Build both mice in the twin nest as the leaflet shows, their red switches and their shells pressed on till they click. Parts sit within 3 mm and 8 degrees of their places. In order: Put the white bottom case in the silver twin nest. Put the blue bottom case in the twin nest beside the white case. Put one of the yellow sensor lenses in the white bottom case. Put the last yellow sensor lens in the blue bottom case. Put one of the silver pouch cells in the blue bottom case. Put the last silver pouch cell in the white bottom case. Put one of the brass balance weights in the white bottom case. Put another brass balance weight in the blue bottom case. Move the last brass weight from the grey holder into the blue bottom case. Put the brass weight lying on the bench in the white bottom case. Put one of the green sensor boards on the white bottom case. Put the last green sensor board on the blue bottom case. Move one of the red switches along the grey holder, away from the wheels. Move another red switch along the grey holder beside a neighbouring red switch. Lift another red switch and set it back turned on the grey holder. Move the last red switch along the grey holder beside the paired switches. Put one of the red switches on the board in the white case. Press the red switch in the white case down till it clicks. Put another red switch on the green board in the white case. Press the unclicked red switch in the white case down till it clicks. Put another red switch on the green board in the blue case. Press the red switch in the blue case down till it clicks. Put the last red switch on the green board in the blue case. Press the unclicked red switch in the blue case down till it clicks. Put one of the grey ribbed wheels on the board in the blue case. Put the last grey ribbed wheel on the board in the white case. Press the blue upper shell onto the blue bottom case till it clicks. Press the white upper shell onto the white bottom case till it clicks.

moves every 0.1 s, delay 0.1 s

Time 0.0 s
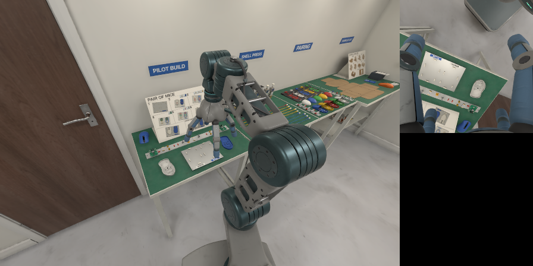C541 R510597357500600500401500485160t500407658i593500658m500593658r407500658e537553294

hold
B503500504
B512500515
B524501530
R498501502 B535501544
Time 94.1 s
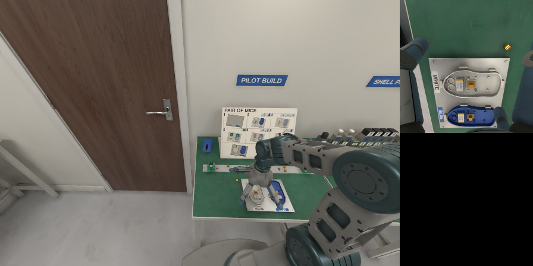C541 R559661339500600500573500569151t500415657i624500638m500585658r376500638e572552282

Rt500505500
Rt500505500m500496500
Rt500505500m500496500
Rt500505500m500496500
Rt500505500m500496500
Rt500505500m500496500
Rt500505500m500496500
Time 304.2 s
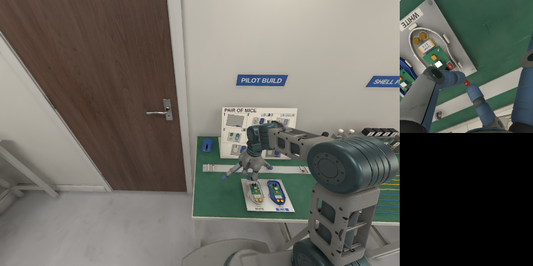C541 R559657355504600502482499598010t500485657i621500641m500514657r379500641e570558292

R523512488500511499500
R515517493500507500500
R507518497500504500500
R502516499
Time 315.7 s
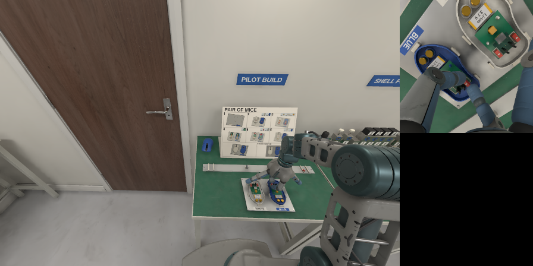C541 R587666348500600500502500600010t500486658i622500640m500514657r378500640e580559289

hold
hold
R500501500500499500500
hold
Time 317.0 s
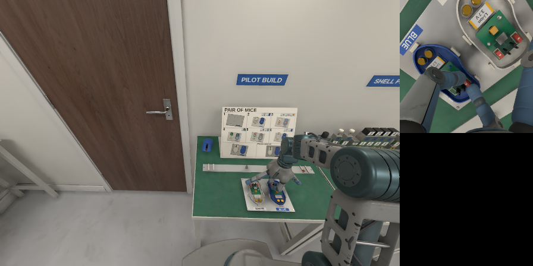C541 R587667348500600500501500600010t500486658i622500640m500514657r378500640e580561289

Rt500501500i499500500r501500500
Rt500499500i501500500m500501500r499500500
Rt500498500m500502500
Rt500498500
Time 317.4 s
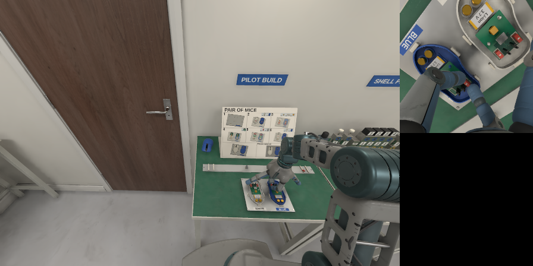C541 R587667348500600500501500600011t500485658i622500640m500516658r378500640e580561289

hold
Rt500499500
Ri501500499r499500499
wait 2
R499495500t500505500i501500499m500494500r499500499
R499491500500501500500
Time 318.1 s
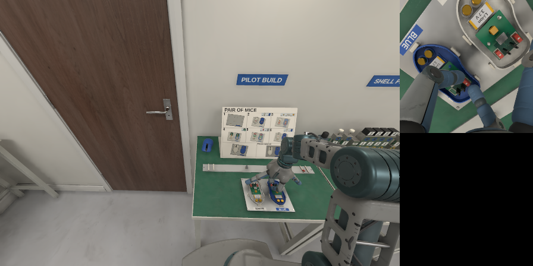C541 R587667348500600500501500600015t500483658i623500639m500517658r377500639e580561289

Rt500506500m500494500
R500498501t500506500m500494500
Rt500506500m500494500
Rt500502499m500497499
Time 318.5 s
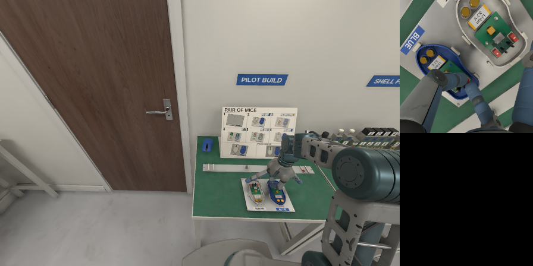C541 R587665348500600500502500600002t500490658i624500639m500510658r376500639e580560288

Rt500502499i499500500m500497498r501500500
Rt500503499i499500501m500496498r501500501
Ri498500502r502500502
R500503500i498500502r502500502
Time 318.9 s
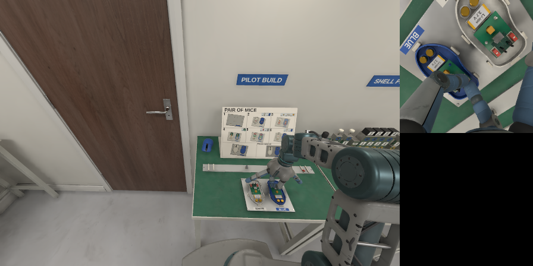C541 R587665348500600500502500600000t500492658i623500639m500508658r377500639e580560288

R500506500t500502499
R500508499i499500500r501500500
R500509499
Ri499500501r501500501
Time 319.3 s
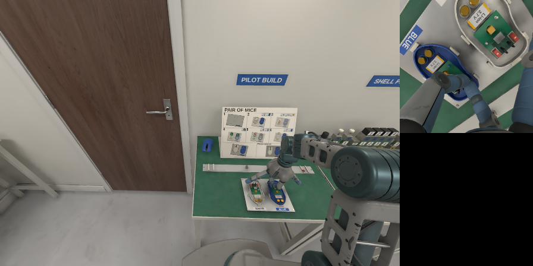C541 R587666349500600501502499600000t500493658i621500641m500508658r379500641e580560289

hold
R500508499
hold
Ri501500499r499500499
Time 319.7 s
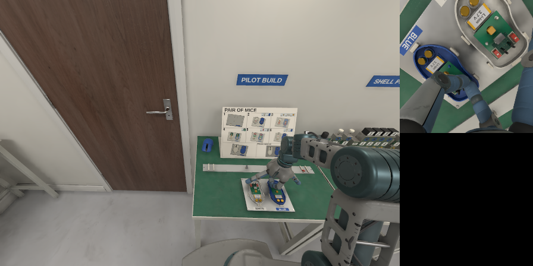C541 R587666349500600501502499600000t500494657i620500642m500509658r380500642e580560289

hold
hold
R500500500i499500501r501500501
R500488500
R507477502500498500500
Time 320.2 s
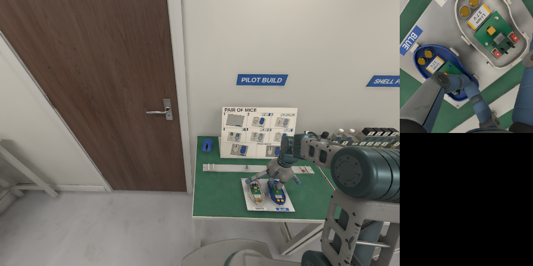C541 R587666348500600500502499600000t500493658i621500641m500509658r379500641e580560289

R516472506500495500500i500500499r500500499
R528479513500490500500t500500499i501500499m500498498r499500499
R540489518499485500500t500494499i503500498m500504499r497500497
R547495521499482500500t500490499i504500497m500510499r496500497e519514520
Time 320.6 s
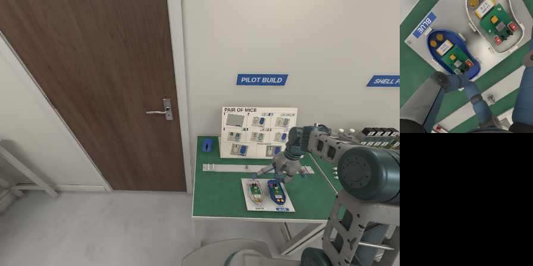C541 R594656351500600501494499600000t500492658i620500641m500508658r380500641e582559287

R550499522500481500500t500490500m500511500
R550500521501481499500m500508500
R550501523501481499500
R549501523500482499500t500499500
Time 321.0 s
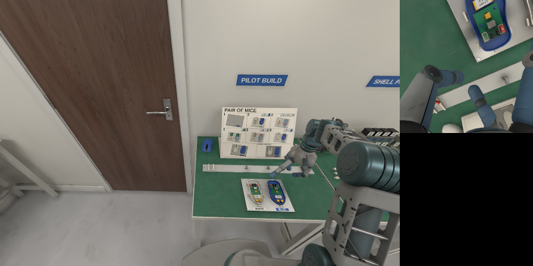C541 R614655360499600500467500594017t500482657i624500639m500518657r376500638e591566297

R548502522500483499500
R541504519501485499500
R532507514501488499500
R520512509500492499500e511518512
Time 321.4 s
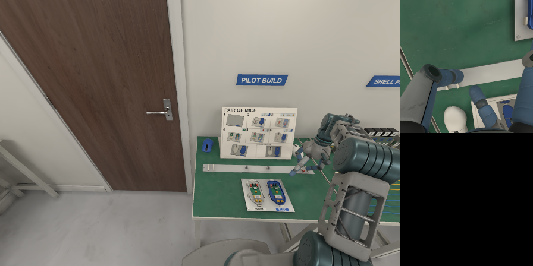C541 R634656369499600500444500583020t500481657i624500638m500519657r376500638e600574308

R509516505500496499500
R503512502
R501505501
R500501500
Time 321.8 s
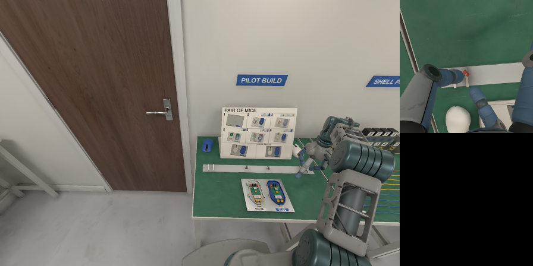C541 R640662372500600500438500578020t500481657i624500638m500519657r376500638e604580312

hold
hold
R500508500500499500500
R499518500500498500500
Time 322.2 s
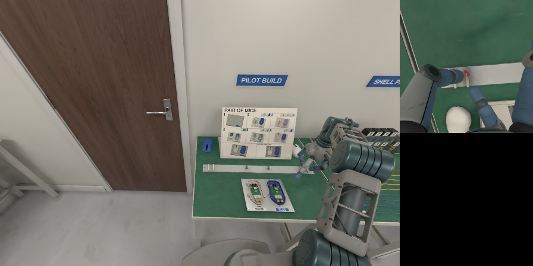C541 R640662372500600500438500578020t500481657i624500638m500519657r376500638e604580312

R499521500
R500517500
R500510500
R500504500
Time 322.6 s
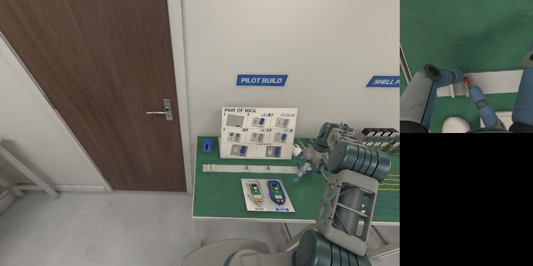C541 R640670372500600500437500577020t500481657i624500638m500519657r376500638e605582313

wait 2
Rt500502500m500498500
Rt500505500m500495500
hold
Rt500505500m500495500
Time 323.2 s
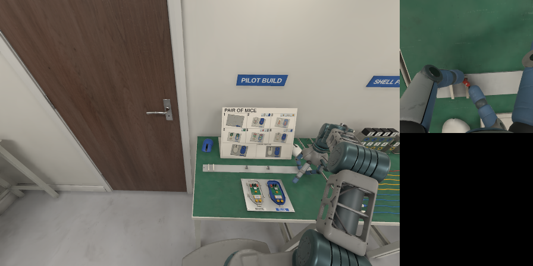C541 R640670372500600500437500577016t500483657i624500638m500518657r376500638e605583313

Rt500505500m500495500
Rt500501499m500498499
Ri499500501r501500501
Rr502500502
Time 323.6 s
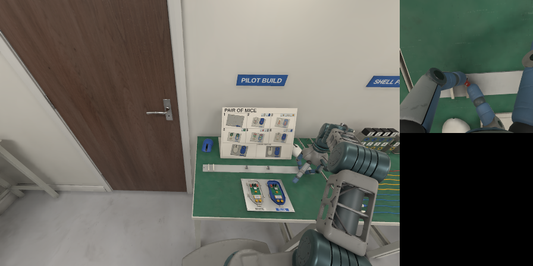C541 R640670372500600500437500577009t500486658i624500638m500515658r376500638e605583313

Ri498500502
hold
Rr501500501
hold
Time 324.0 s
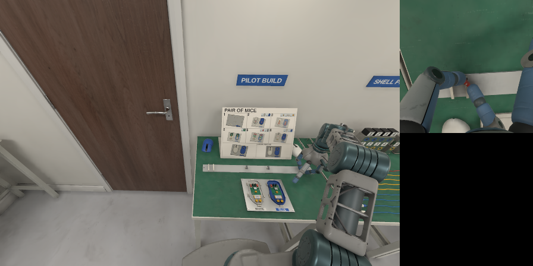C541 R640670372500600500437500577010t500486657i622500640m500515657r378500640e605583313

R499492499
R496481498500501500500
R486477493500506501500t500501500
R475480487500512501500
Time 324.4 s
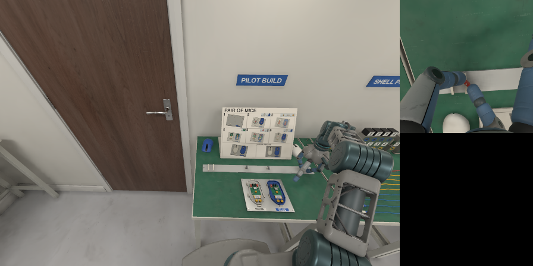C541 R639665371500600500438500578010t500486657i622500640m500515657r378500640e604581312

R464487480500517501500
R456494476500520501500
R452498474499521502500e479481472
R452500474499521503500
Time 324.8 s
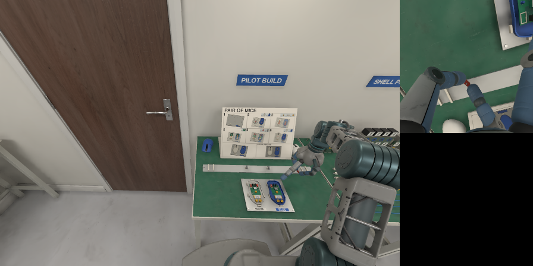C541 R623661362499600500460499592010t500485657i622500640m500515657r378500640e596570303

R453501475499521503500
R454501476499521502500
R460503480499518502500
R470506483499513502500
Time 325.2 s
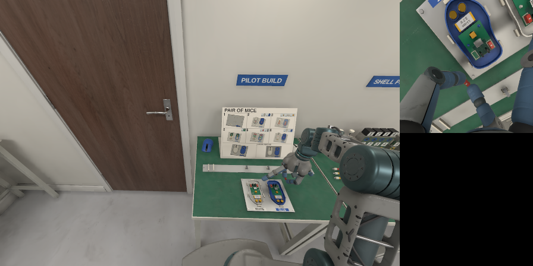C541 R603661352497600500490499600010t500485657i622500640m500515657r378500640e588563291

R481511490499508501500
R491515495500504501500
R497512498
hold
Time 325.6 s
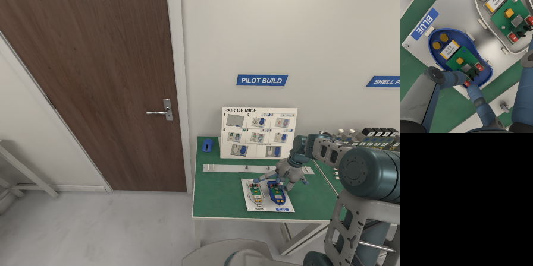C541 R596666348496600501501500600010t500485657i622500640m500515657r378500640e584561289

R500501500
hold
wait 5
R500501501
hold
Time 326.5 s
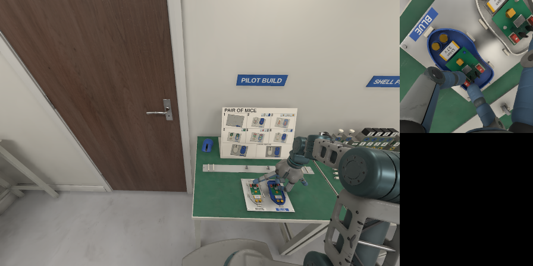C541 R596667348495600501501499600010t500485657i622500640m500515657r378500640e585562289

R500501500
R500501500
R500502500
hold
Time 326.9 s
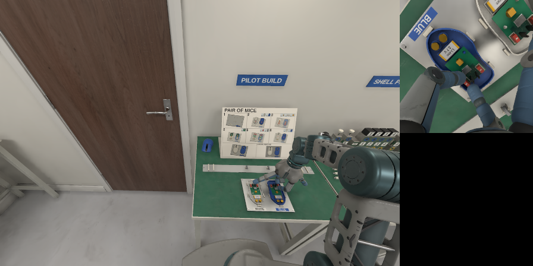C541 R596667348495600501501500600010t500485657i622500640m500515657r378500640e585562290

R499501500
hold
hold
hold
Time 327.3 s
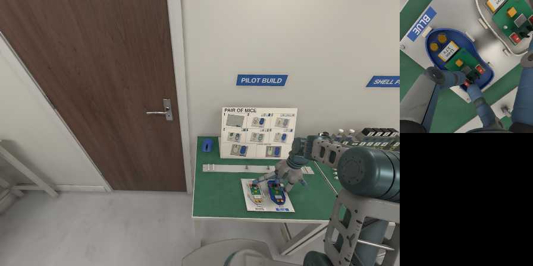C541 R595668348495600501501499600010t500485657i622500640m500515657r378500640e585562290

Rm500499500
Rt500501500m500499500
Rt500498500m500502500
hold
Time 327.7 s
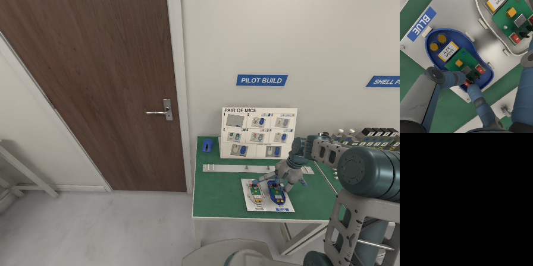C541 R595668348495600501501499600011t500486658i622500640m500515658r378500640e585562290

hold
hold
hold
hold
R501496499499501500500t500505500i502500498m500495500r497500497
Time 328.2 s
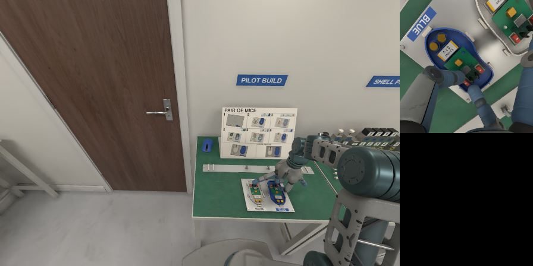C541 R595668348495600501501499600014t500484657i622500640m500517657r378500640e585562290

R502492499
R501493500500501500500t500505500i502500498m500495500r498500498
Rt500505500m500495500
Rt500505500m500495500
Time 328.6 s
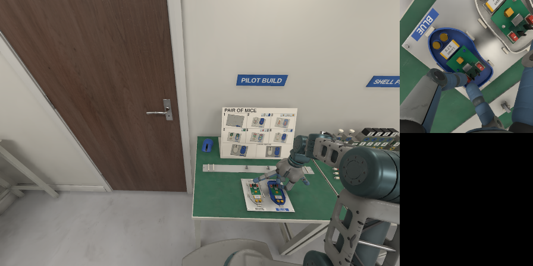C541 R596666348495600500502500600005t500489657i623500639m500512657r376500638e585561289

Rt500505500m500495500
Rt500501499m500498499r501500500
Rt500502499i499500501m500497499r502500502
Rr502500502
R500503500m500497499r502500502
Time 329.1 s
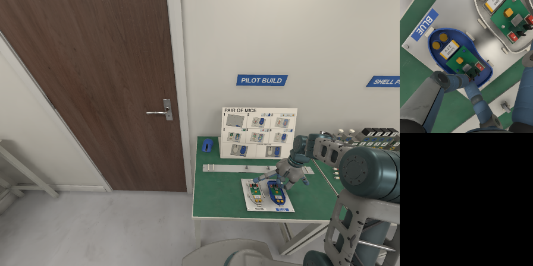C541 R596665348495600500502500600000t500492657i624500639m500509658r377500639e585561289

R500506500i499500501r502500502
R500508500
R500509499
hold
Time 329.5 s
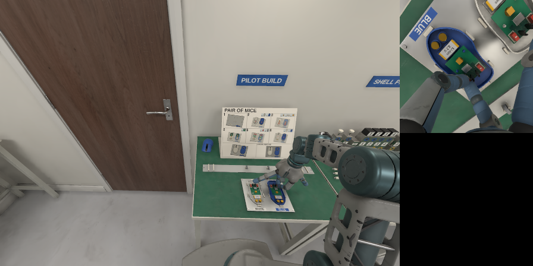C541 R596667348496600500503500600000t500493657i622500640m500509658r379500641e585562290

Rr499500499
hold
hold
hold
hold
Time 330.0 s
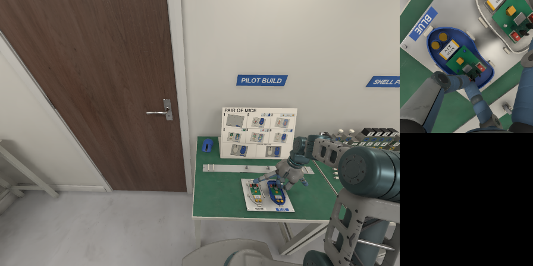C541 R596667348496600501503500600000t500494657i622500640m500509658r378500640e585562290

hold
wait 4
R499497500t500501500
R499487503i499500501m500496499e498499493
R499480514t500502499m500496498
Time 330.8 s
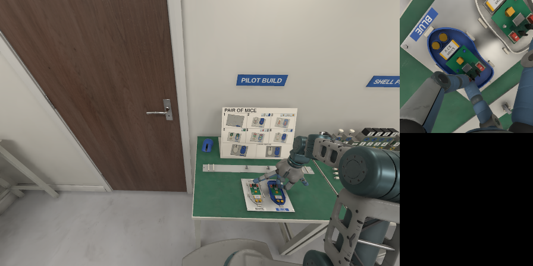C541 R596666348495600500502500600000t500493658i622500640m500509658r378500640e585562289

R499480527r501500500
R498489541500501500500t500498500m500501499r500500499
R498496547t500490500i502500498m500509499r498500498
R498500544t500485500i503500497m500514500r497500497
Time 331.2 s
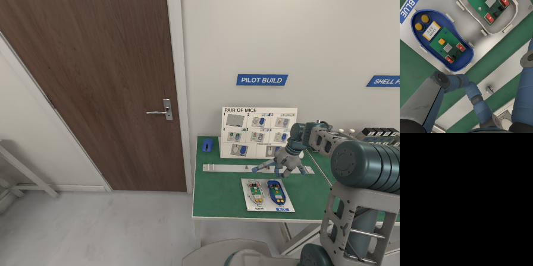C541 R595659361495600500503500600000t500491658i621500641m500509658r379500640e585563295

R498504538t500486500m500513500r498500498
R499507527t500492500r499500499
R499508517501501500500
R500505508
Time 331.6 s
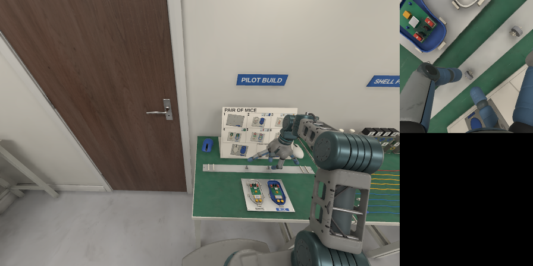C541 R595661375495600500503501600027t500477658i624500638m500523658r377500638e585568309

hold
hold
hold
R499511500500499500500
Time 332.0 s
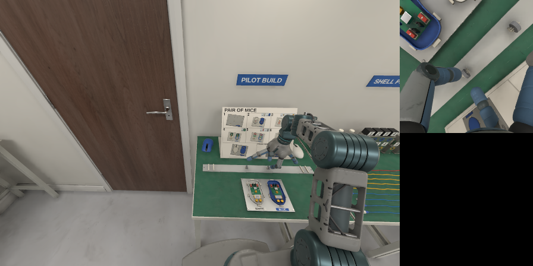C541 R595661377495600501504500600028t500476658i624500638m500523658r376500638e585569311

R499521500e502510506
R499521500500499499500e500509505
R500515499e500507503
R499508500
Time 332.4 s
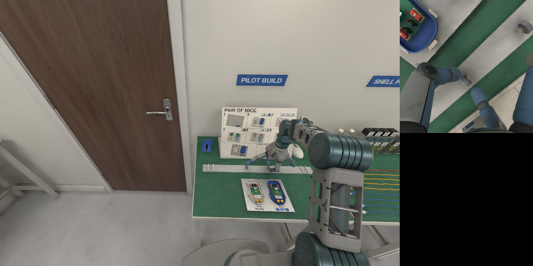C541 R594669377496600500503500600028t500476658i624500638m500524658r376500638e586572313

hold
hold
hold
R500500500t500506500m500495500
hold
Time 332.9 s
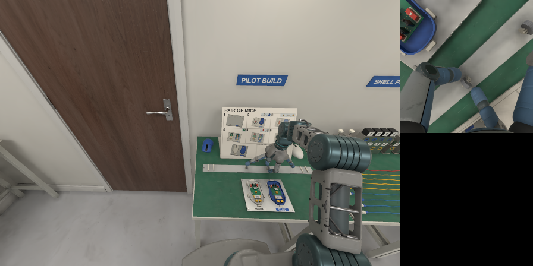C541 R594670377496600500503500600028t500476658i624500638m500523658r376500638e586573313

Rt500506500m500495500
Rt500506500m500494500
Rt500506500m500494500
Rt500502498i499500501m500497498r500500501
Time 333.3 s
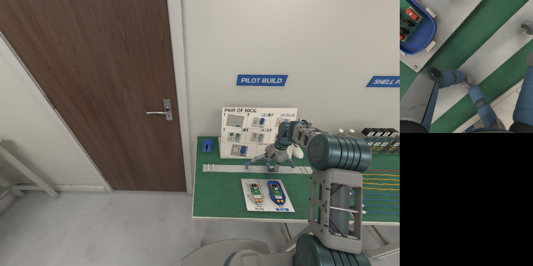C541 R594670377496600500503500600016t500483658i624500638m500518658r376500638e586573313

Ri497500503r501500501
Ri496500504r503500503
Rt500502499i496500504r505500504
Ri498500501
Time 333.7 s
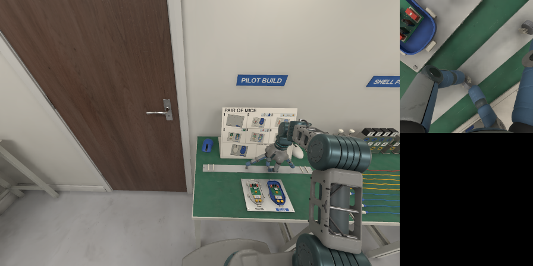C541 R594670377496600500503500600016t500483657i621500641m500518657r378500640e586573313

hold
R500498500
R500490500
R500481499
